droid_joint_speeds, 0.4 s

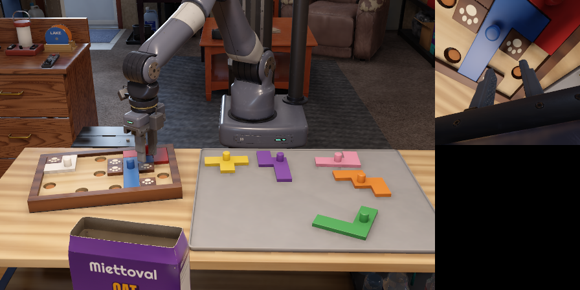R joints 31 43 69 0 68 86, 514 -274 944, 0 -1 -100, -89 45 -1, 36. Torso joints 480. Base. Camera 1685 -48 1548, -90 -4 -44, -4 100 -1

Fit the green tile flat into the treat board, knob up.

[-0.56, -0.07, 0.13, -0.07, -0.08, -0.55, 0.67, 0.000, 0.000, 0.000, 0.000]
